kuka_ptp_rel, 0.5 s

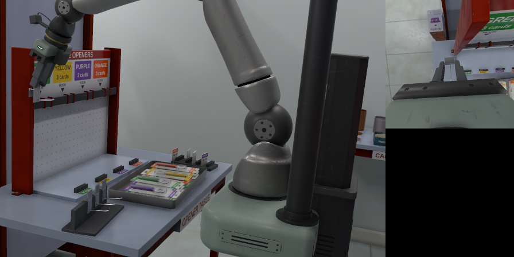R joints -1 23 5 86 -6 46 8, 668 50 1125, 42 0 -91, 2 -100 1, 25. Torso joints 527. Base. Camera -152 1119 1279, 32 -93 -19, -94 -34 7

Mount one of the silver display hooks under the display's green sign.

PTP_REL {A1 0.01, A2 0.05, A3 0.00, A4 -0.06, A5 0.01, A6 0.01, A7 -0.02}
GRIP(0.0)
SET_base({forward 0.3, left -60.8, turn_left 0.00})
